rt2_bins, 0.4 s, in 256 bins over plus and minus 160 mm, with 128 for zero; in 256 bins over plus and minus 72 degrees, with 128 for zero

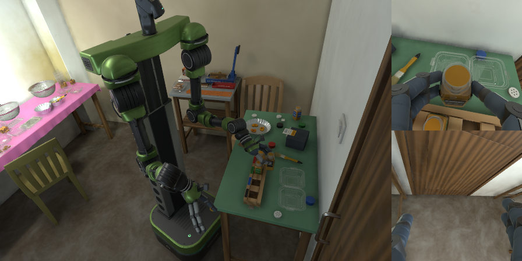R 524 -300 241, 69 -13 -72, 27 -87 41, 126, tips 0 -75 146, 12 74 147, -12 74 147. L 539 183 173, 68 34 -64, 44 -90 -1, 37, tips 0 26 145, 12 -28 147, -12 -28 147. Base. Camera 919 -687 1091, -57 56 -61, 76 64 -11

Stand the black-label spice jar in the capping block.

0 128 128 128 128 128 128 0 128 128 128 128 128 128 128 128 128 125 54 123 128 128 123 211 128 128 128 128 128 128 128 128 128 128 128 128
